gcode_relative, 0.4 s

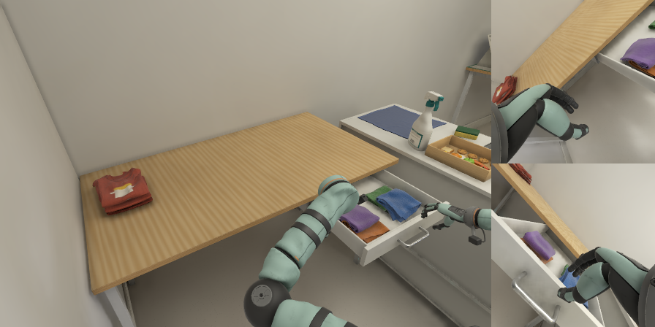R 462 -332 809, 41 2 -91, 91 5 41, 32, tips 13 17 105, 18 62 105, 4 62 105. L 558 76 902, -17 -9 -98, -98 -1 18, 33, tips 13 -17 104, 18 -62 106, 4 -62 105. Base. Camera 137 527 1523, 74 -39 -55, -48 -87 -4

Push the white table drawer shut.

T1 G91 G1 X-19.4 Y0.2 Z-32.8 A0.8 B-10.6 C-2.4 S32.8
T2 G91 G1 X0.0 Y0.0 Z0.0 A0.0 B0.0 C0.0 S32.2
